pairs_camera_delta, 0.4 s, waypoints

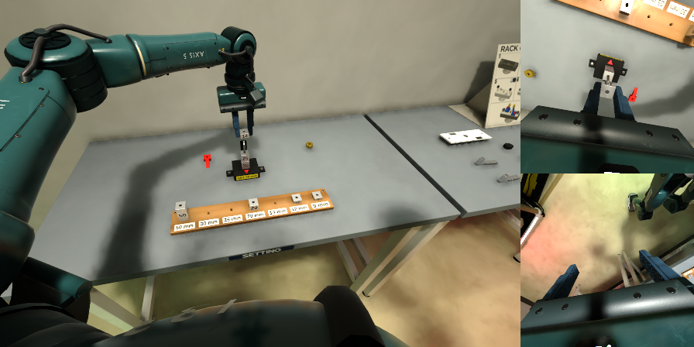R 489 189 6, 0 71 70, -95 -21 22, 110. L -44 -116 609, 1 71 70, -97 17 -15, 23. Base. Head 18 44. Camera 500, 0 -71 -70

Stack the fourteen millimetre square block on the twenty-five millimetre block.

R: position x=+0 y=+0 z=+0 | L: position x=-2 y=-2 z=+2 rotation rx=+0.0 ry=+1.3 rz=+1.5 grip=-23 | head pan=-0.2 tilt=+0.0
